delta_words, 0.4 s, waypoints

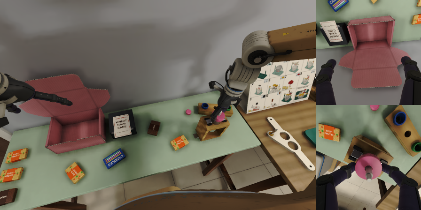R 257 523 345, 0 100 -1, 76 1 64, 45, tips 0 -31 146, 0 31 146. L -350 359 268, -6 94 33, -98 0 -19, 126, tips 0 75 146, 0 -74 147. Base. Camera 691, 0 80 61, 100 0 0

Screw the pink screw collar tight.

R right 0 cw 50 close 15t500517495i500475493 L tipaway 0 B500500500
